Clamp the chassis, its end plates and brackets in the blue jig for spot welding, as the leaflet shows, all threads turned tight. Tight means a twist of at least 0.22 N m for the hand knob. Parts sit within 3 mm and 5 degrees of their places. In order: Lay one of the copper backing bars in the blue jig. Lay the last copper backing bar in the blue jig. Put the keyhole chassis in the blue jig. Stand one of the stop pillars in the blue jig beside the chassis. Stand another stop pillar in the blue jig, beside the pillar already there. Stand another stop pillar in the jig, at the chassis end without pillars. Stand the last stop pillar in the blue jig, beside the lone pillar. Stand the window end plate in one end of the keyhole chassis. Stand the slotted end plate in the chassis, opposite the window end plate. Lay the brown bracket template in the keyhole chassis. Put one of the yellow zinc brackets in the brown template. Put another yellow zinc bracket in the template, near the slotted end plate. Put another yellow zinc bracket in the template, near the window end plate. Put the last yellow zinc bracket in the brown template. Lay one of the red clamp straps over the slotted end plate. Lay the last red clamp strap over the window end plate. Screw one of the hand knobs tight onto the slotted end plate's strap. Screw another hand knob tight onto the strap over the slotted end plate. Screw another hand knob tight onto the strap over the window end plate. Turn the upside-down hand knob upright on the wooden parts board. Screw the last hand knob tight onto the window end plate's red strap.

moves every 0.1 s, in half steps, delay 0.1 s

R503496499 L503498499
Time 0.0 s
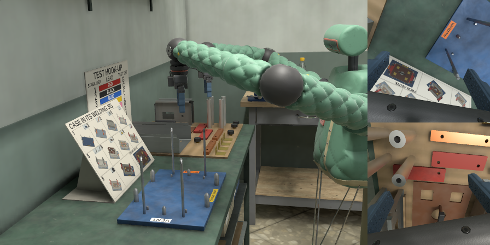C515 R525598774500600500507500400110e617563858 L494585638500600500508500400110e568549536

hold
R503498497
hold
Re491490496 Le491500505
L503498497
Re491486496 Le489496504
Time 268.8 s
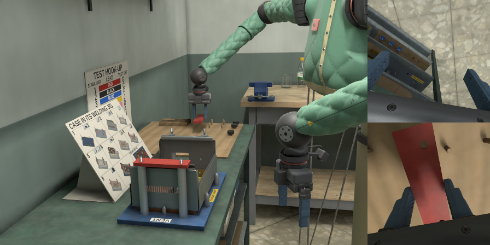C515 R515628776500600500598500482044e610500815 L564624492500600500518500402110e650505426

R489462375499468502500
R492464377500468500500
R494462378498468499500
R493460375498468499500
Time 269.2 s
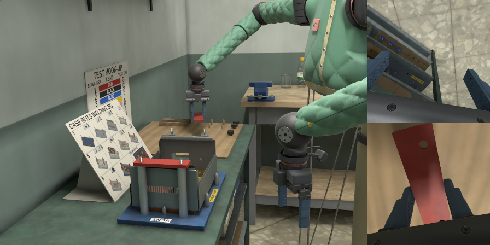C515 R512621751500600501600500504044e601502814 L564624492500600500518500402110e650505426

R495462376500468500500
R494460373500466500500e402506469
R495462376500468500500e402504464
R491460374499468502500e396502457
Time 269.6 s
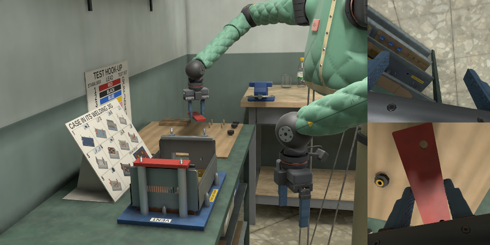C515 R509615726500600500596499528044e585503810 L564624492500600500518500402110e650505426

R494464378498468499500e396502453
R493462375498466499500e389500443
R495462380500468500500e390498437
R494462378499468502500e388498427
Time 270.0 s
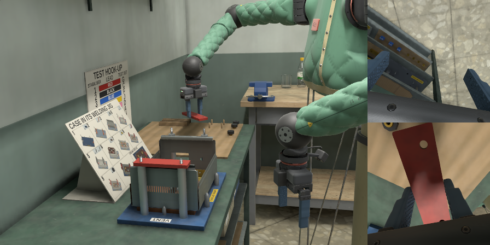C515 R507608699500600500587500550044e564503801 L564624492500600500518500402110e650504426

R494462378499468502500e388498421 Le489500500
R492462377500466500500e389494415
R493462379498468499500e396494409
R493462381498468499500e402492405
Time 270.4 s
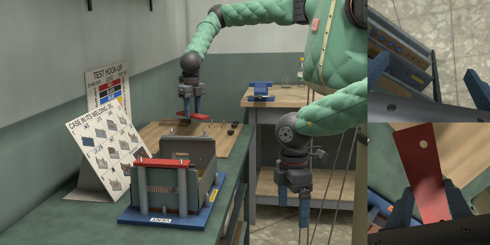C515 R504601673500600500572500569044e541502786 L564624492500600500518500402110e650504426

R493460379500468500500e403490397
R494462378499466502500e407488392
R494462378499468502500e412490386 Le489502500
R492462379500468500500e420488382
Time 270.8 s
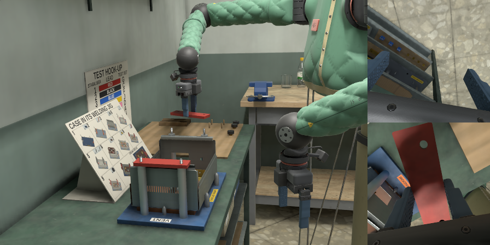C515 R502594648500600500554500584044e521500767 L564624491500600500518500402110e651504426

R494462384498468499500e431490383
R494466393498470499500e440488391
R496474409497474501500e453494403
R497498436499482502500
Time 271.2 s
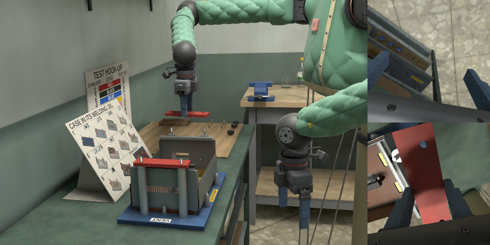C515 R499588623501600500533499594044e506497744 L564625491500600500518500402110e651505426

R499524462499490502500
R501536487
R500534500498498499500
R502520505
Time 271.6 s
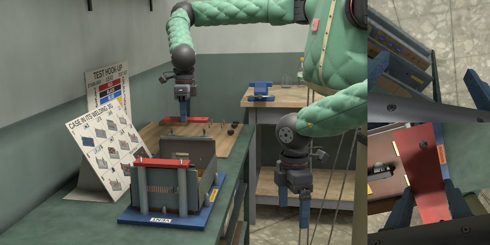C515 R498591612500600500524500597044e502500734 L564624491500600500518500402110e651505426

R503504503500500500500
hold
hold
hold
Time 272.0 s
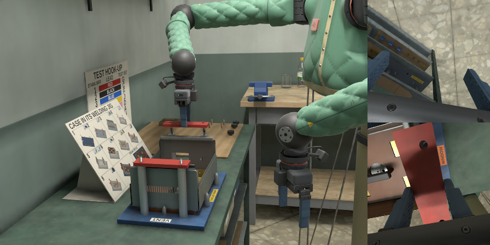C515 R498595612500600500524500597044e501502733 L564624491500600500518500402110e651505426

hold
R501496507
R502496510
hold
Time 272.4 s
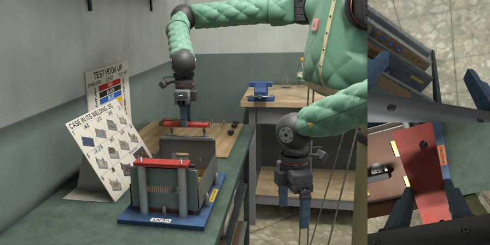C515 R498595612500600500524500597044e502502734 L564624491500600500518500402110e651505426

hold
hold
hold
R504498502
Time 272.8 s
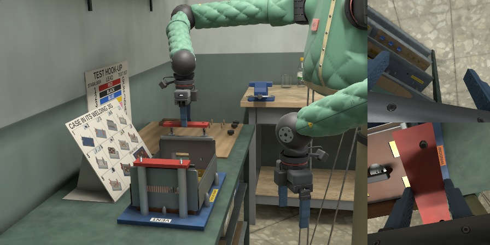C515 R498595613500600500524500597044e502502734 L564624491500600500518500402110e651505426

R506502502
R506504502
R506504502
R504506502
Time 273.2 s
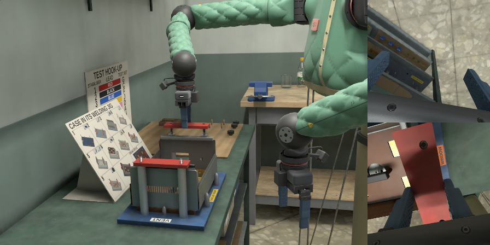C515 R499596613500600500524500597044e502503734 L564624491500600500518500402110e651505426

R504506502
R501504503
R501504503
R501504503
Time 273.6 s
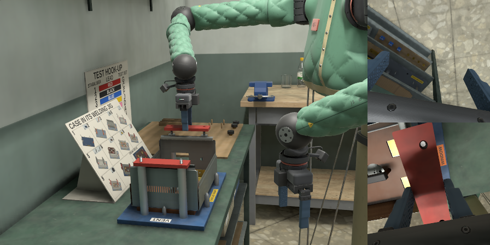C515 R499598613500600500524500597044e502504733 L564624491500600500518500402110e651505426

R503504503e496502489
R503504503e496500489
R501504503
R501506503
